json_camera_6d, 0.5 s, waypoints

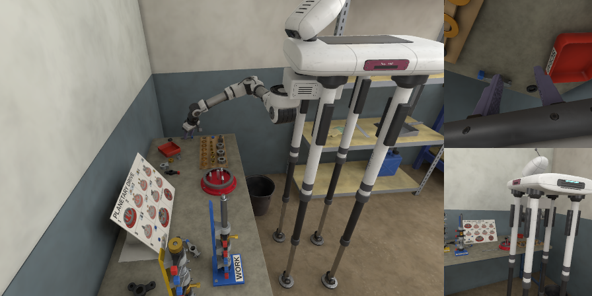R -225 -82 1548, -30 65 70, -59 46 -67, 46. Base. Camera 845, -3 -84 -54
{"arm": {"position": [-0.225, -0.082, 1.548], "rotation": [0.752, 0.611, -0.246, -0.588, 0.455, -0.668], "gripper": 0.046}, "base": [0.000, 0.000, 0.000]}

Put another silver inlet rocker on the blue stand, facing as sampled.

{"arm": {"position": [-0.264, -0.122, 1.652], "rotation": [0.813, 0.582, 0.024, -0.347, 0.517, -0.782], "gripper": 0.046}, "base": [0.000, 0.000, 0.000]}
